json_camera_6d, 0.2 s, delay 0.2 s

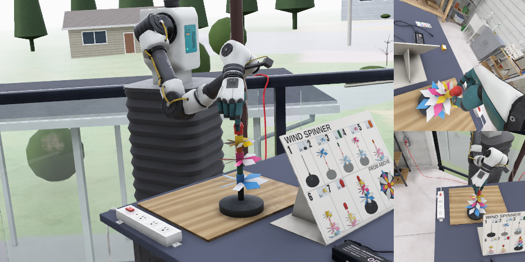R 120 -17 1405, 6 97 23, -19 24 -95, 15, tips 14 26 124, 16 67 125, 7 44 65, -9 41 58, -22 40 53. Base. Camera 595, -6 -97 -24
{"arm": {"position": [0.120, -0.017, 1.405], "rotation": [0.980, -0.013, -0.200, -0.191, 0.240, -0.952], "gripper": 0.015, "thumb": [0.014, 0.026, 0.124], "index": [0.016, 0.067, 0.125], "middle": [0.007, 0.044, 0.065], "ring": [-0.009, 0.041, 0.058], "little": [-0.022, 0.040, 0.053]}, "base": [0.000, 0.000, 0.000]}

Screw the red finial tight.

{"arm": {"position": [0.120, -0.017, 1.404], "rotation": [0.903, -0.149, 0.404, 0.427, 0.192, -0.884], "gripper": 0.018, "thumb": [0.015, 0.024, 0.124], "index": [0.016, 0.069, 0.125], "middle": [0.007, 0.044, 0.065], "ring": [-0.010, 0.041, 0.058], "little": [-0.021, 0.040, 0.053]}, "base": [0.000, 0.000, 0.001]}
